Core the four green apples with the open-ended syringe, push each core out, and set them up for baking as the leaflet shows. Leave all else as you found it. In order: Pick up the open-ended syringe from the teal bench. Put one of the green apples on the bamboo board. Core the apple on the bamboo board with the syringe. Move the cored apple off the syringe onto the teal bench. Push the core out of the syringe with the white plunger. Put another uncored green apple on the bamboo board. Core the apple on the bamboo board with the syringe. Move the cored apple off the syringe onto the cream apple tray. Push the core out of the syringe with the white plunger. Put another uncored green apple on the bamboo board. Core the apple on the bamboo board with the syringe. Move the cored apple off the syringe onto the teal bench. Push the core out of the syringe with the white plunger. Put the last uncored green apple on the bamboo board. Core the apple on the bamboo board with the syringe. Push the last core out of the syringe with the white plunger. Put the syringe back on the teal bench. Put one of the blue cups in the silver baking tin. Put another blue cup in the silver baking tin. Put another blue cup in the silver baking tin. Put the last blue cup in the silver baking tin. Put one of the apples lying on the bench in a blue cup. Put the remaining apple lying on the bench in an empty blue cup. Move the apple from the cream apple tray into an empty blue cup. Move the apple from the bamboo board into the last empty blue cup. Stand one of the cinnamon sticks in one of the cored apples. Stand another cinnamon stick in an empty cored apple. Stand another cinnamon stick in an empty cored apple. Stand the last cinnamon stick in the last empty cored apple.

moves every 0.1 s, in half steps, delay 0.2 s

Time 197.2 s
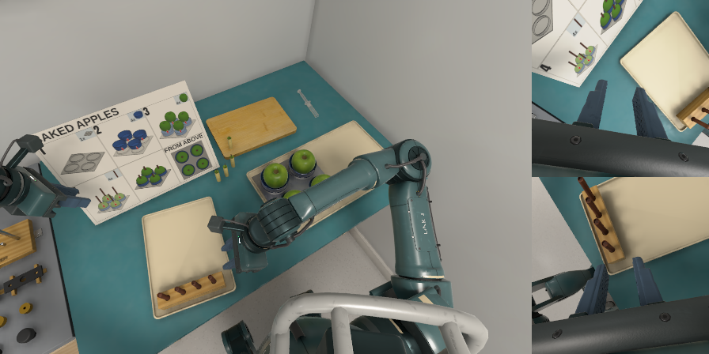C560 R477656279453588492483500599030e567613321 L399637314521593531582500443032e400614229

hold
R500500500
hold
R498504501
R495524503
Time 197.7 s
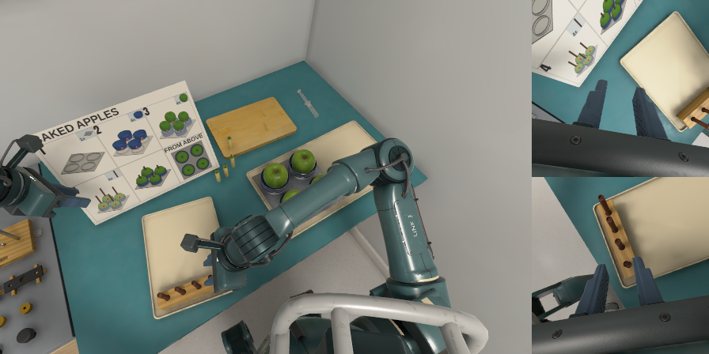C560 R472655275453588492484500599030e562610319 L399637314521593531582500443032e400614229

R493548504500498500500
R492558502
R494556501
R494552499
R494546499
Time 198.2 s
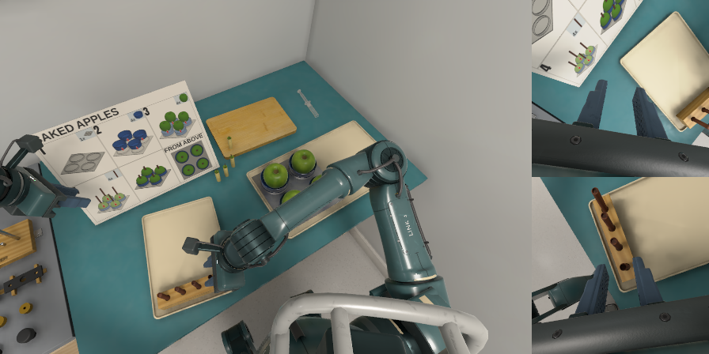C560 R471663276453588492483500598030e561614321 L399637314521593531582500443032e400614229

R497530499
hold
hold
R500498500500500500476
hold
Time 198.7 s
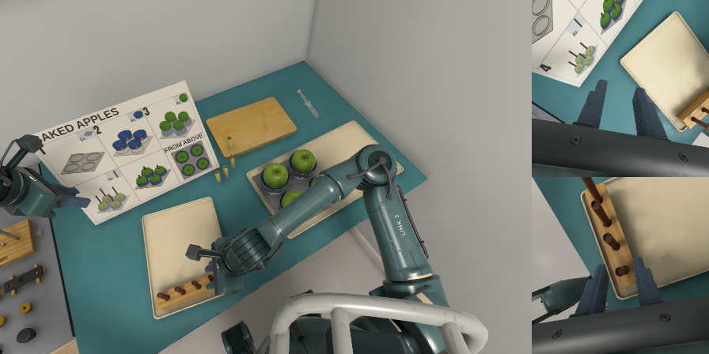C560 R470673276453588491483500598030e559619322 L399637314521593531582500443032e400614229

R500500500
hold
hold
hold
R500500500500500500497
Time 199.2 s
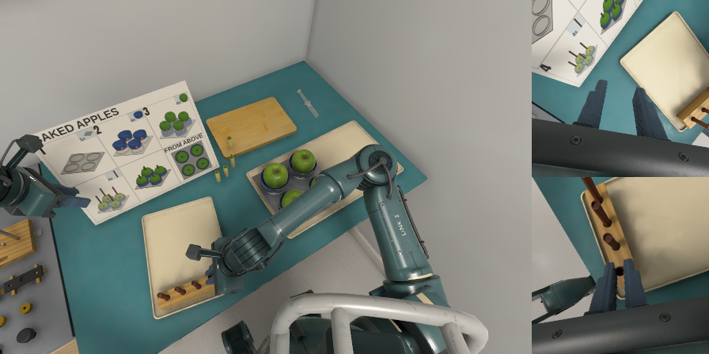C560 R470672276453588491483500598010e559618322 L399637314521593531582500443032e400614229

R500500500500500500497
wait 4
R500470500
R501436502
R502416503
R504414507
R516422526
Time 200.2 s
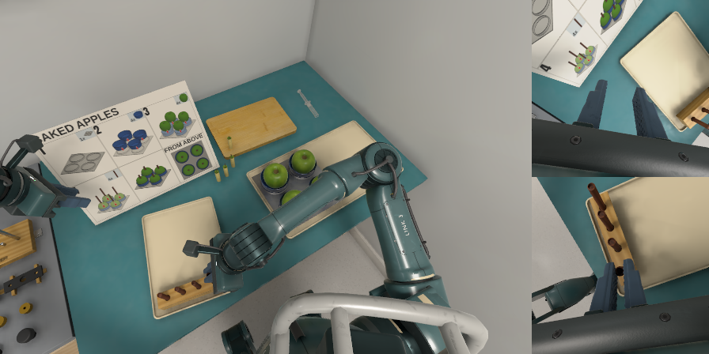C560 R470664276453588492483500598010e560616321 L399637314521593531582500443032e400614229

R533436550
R551462579500498500500
R564488599e588526514
R567502609e591532510
R569502608
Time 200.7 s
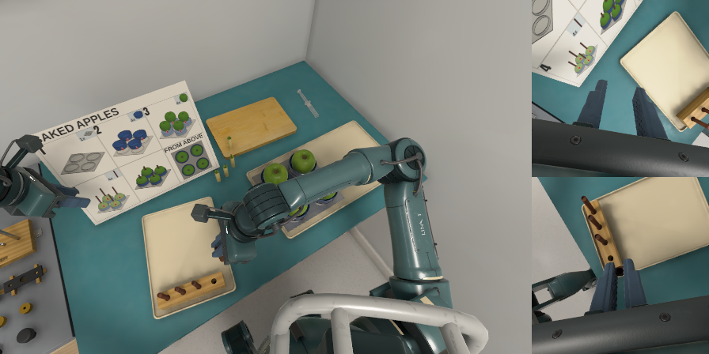C560 R478648288453588491482500598010e570612321 L399637314521593531582500443032e400614229

R569504608502498499500
R569504608
R569504608501498497497
R570502605
R570502605502498499500
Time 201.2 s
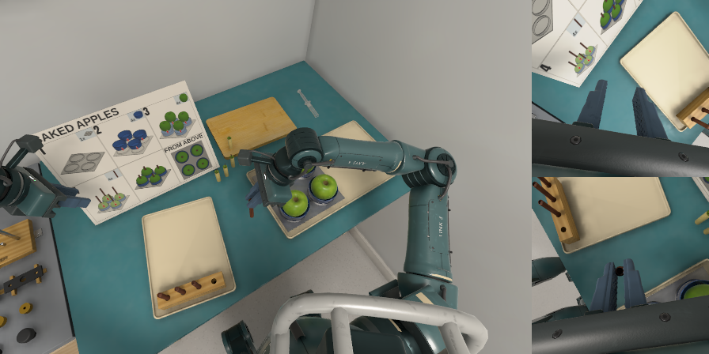C560 R496648317453588490480500598010e592622323 L399637314521593531582500443032e400614228

R568502606
R567502605500498500500
R563504598e512504497
R552508581
R537510557502500499500
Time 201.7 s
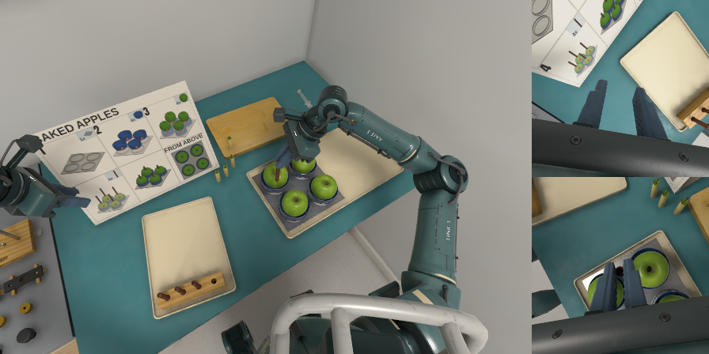C560 R513648345453588489478501598010e602628321 L399637314521593531582500443032e400614228

R520508528
R505502509
hold
hold
hold
hold
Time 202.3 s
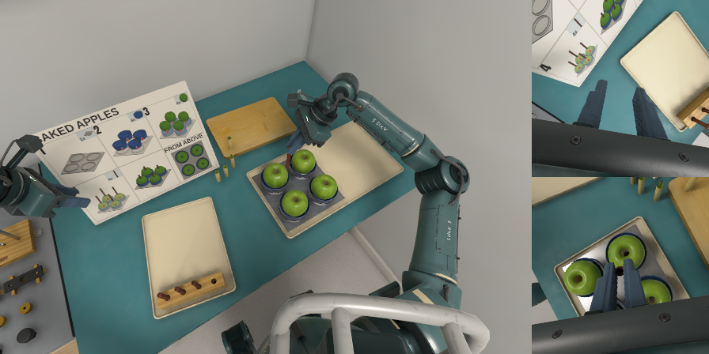C560 R520649356453588489478500597010e603628321 L399637314521593531582500443032e399614228

R475506497
R454512493
R456520494
R474524495
R487530498500500500497
R496534500500500500497
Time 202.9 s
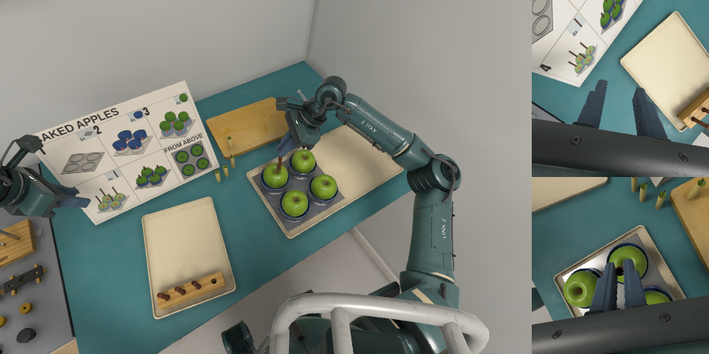C560 R513651355454588489478500597010e599629322 L399637314521593531582500443032e399614228

R500536500
R502538499
R502544499
R500548500
R500550500
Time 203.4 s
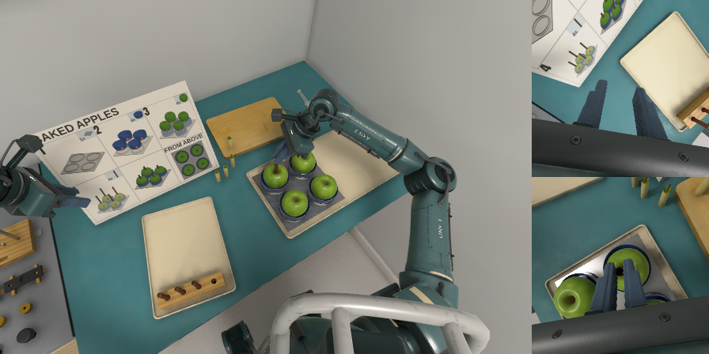C560 R511660354453588489478500597010e599633323 L399637314521593531582500443032e399614228

R500544500
R501526502
hold
R503510501501500497500
hold
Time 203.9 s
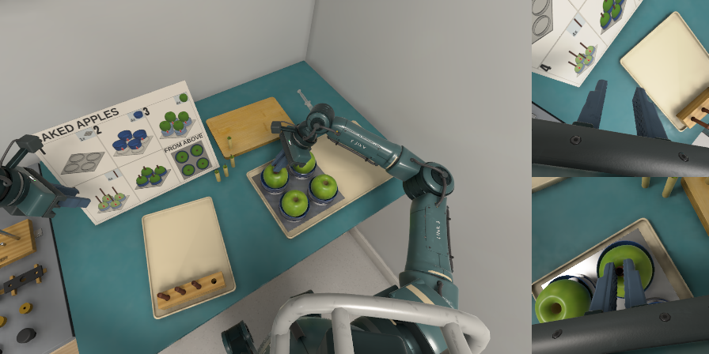C560 R511670354453587489478500597010e601637323 L399637314521593531582500443032e399614228

R500500500500500500500
hold
R498502501
hold
R500500500
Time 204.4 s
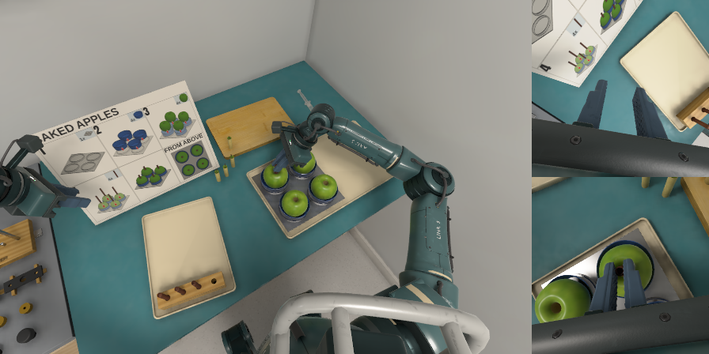C560 R511670354452587489478500597010e601637322 L399637314521593531582500443032e399614228

hold
hold
hold
R500500500500500500518
hold
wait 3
